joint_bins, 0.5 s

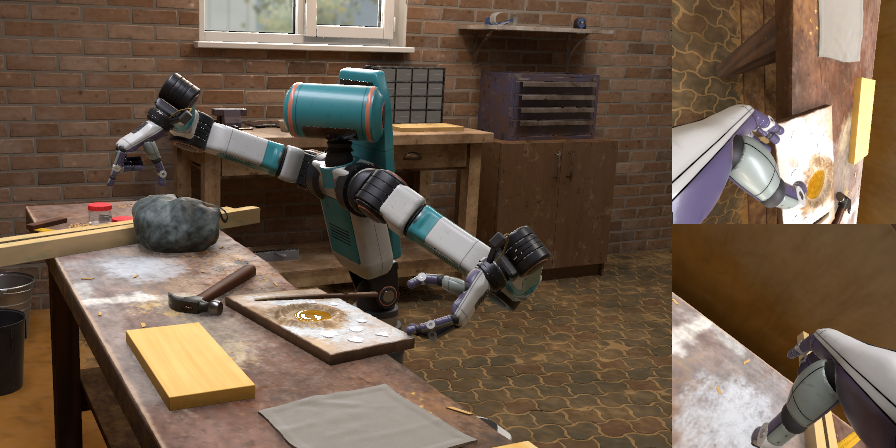R joints 122 19 -76 89 71 -97 67, 624 14 205, 0 0 -100, 100 0 0, 65, tips 15 -10 122, 16 103 119, 7 37 87, -9 31 78, -18 32 71. L joints -34 44 91 92 108 -89 86, 267 642 70, 80 -60 -7, -27 -46 85, 69, tips 15 -12 122, 21 -99 120, 6 -93 124, -12 -84 120, -28 -84 106. Torso joints 165. Camera 1029 1916 525, -42 -88 -21, -91 42 3

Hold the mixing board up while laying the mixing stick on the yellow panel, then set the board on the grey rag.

128 128 128 128 128 128 128 178 128 128 128 128 128 128 128 128 128 128 128 128 128 128 128 135 74 112 177 112 184 255 142 128 129 128 128 139 130 128 142 128 128 133 128 128 131 128 128
